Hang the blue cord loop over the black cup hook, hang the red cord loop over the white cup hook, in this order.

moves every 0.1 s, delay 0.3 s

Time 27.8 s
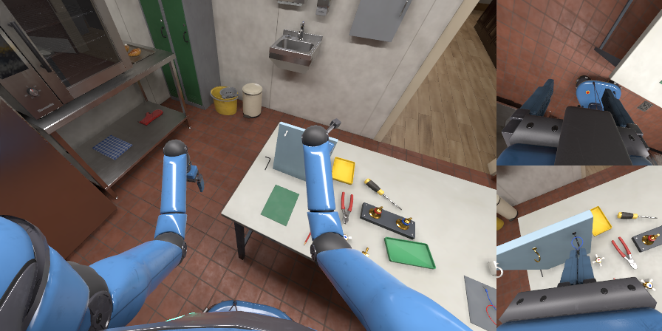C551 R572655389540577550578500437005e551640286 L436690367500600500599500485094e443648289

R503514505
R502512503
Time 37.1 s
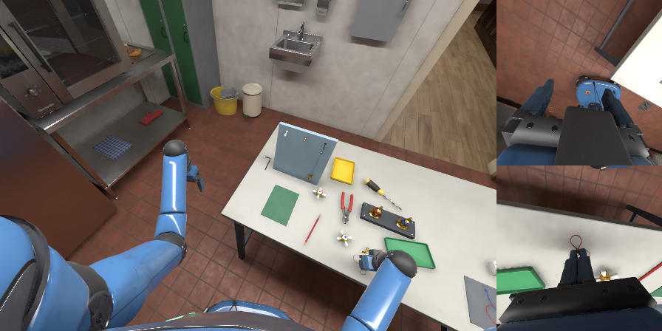C551 R611720298502598521400501508005e551659229 L436690367500600500599500485094e443648289

R505478512487469497500
R506478512487468495500
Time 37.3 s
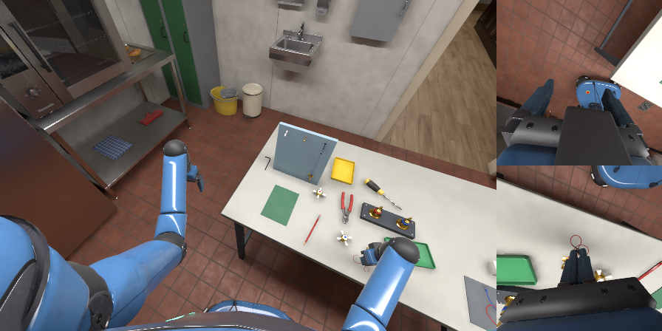C551 R612716300500600510400500491005e556658234 L436690367500600500599500485094e443648289

R507476512487468493500
R507473511488470490500
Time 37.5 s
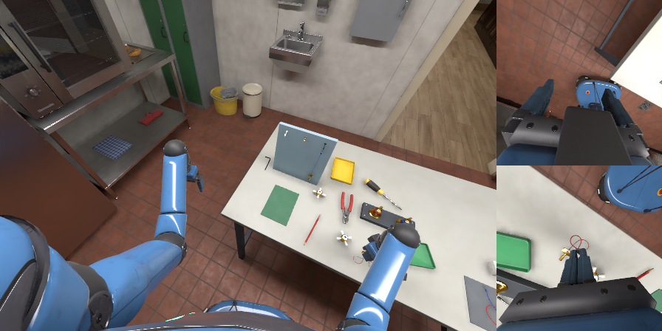C551 R613711303501600500405500468005e561658240 L436690367500600500599500485094e443648289

R506469509488472488500
R505465507488474486500
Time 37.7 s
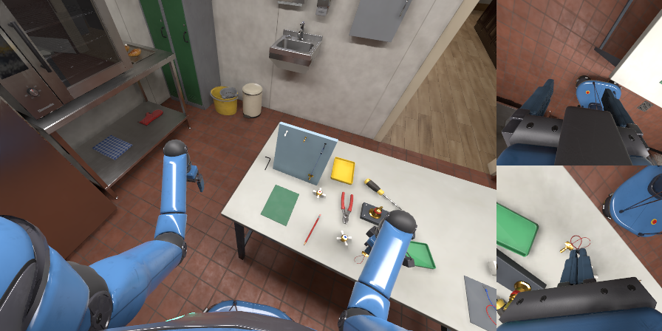C551 R614706306506599491416500446005e564657245 L436690367500600500599500485094e443648289

R505462506488477484500
R504459506490480483500
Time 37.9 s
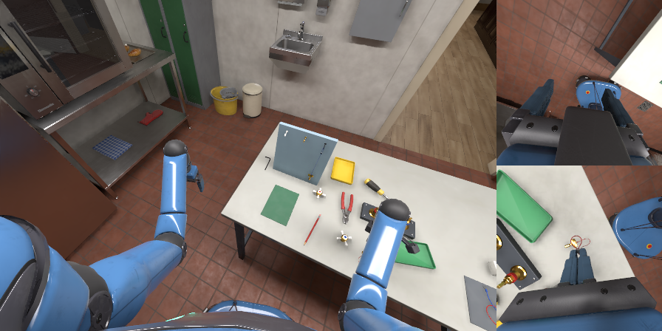C551 R615701307514598485427500432005e565656249 L436690367500600500599500485094e443648289

R501455507492481483500
R496455509493482483500
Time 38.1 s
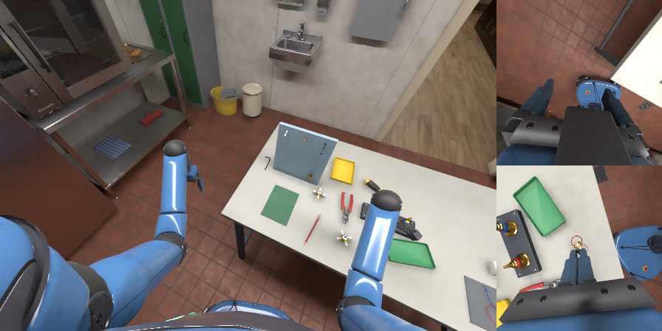C551 R617691310532593480446500416005e564656251 L436690367500600500599500485094e443648289

R490458513495484485500
R485463517497486488500
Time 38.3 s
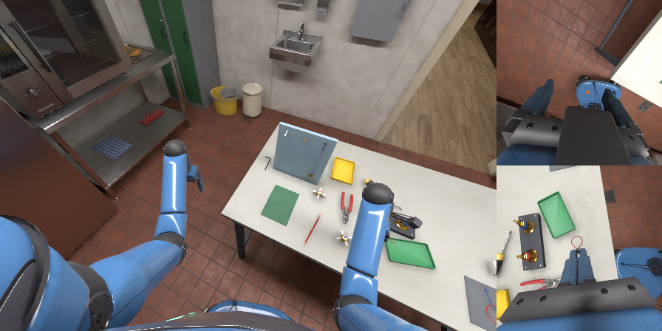C551 R618681311547586480460500408005e562656253 L436690367500600500599500485094e443648289

R481468520498487491500
R476474525499486494500
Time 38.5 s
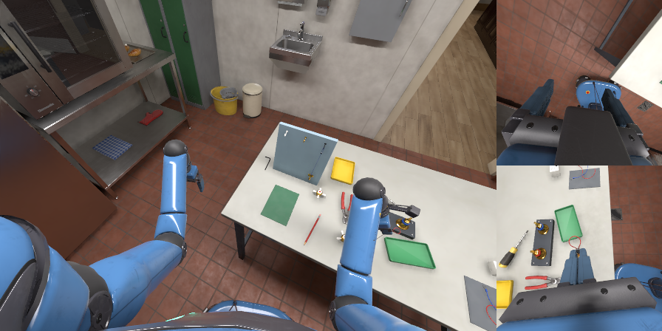C551 R616671314560578483473500404005e560656253 L436690367500600500599500485094e443648289

R470480531500484498500
R466485535501484501500
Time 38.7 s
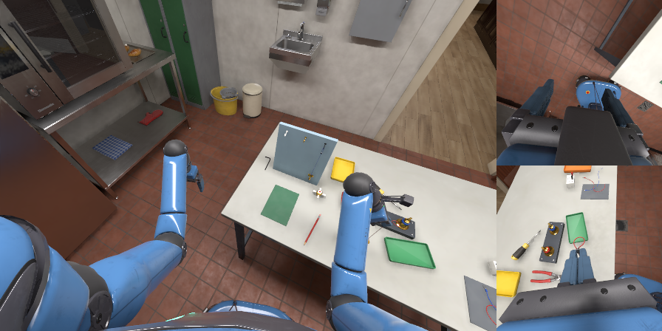C551 R612663318568573488483500401005e558656254 L436690367500600500599500485094e443648289

R464491536500484503500
R463495537500484505500
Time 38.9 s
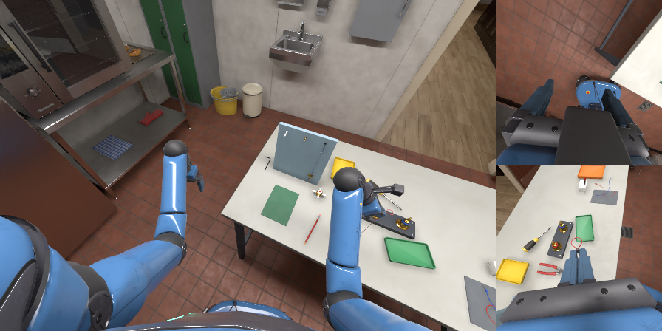C551 R606658324571570495494499400005e557655256 L436690367500600500599500485094e443648289

R462496538500484506500
R463496537499485505500
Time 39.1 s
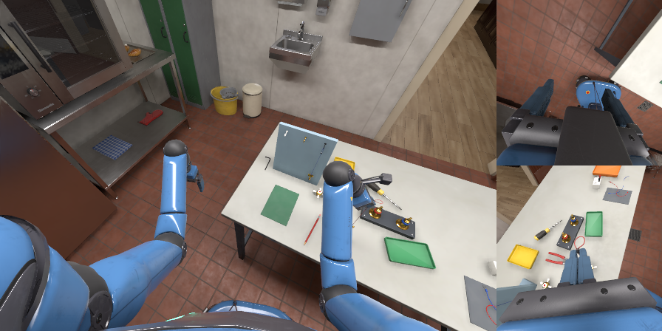C551 R598655332570571504507500400005e555654259 L436690367500600500599500485094e443648289

R464497536499485503500
R465497535500485502500
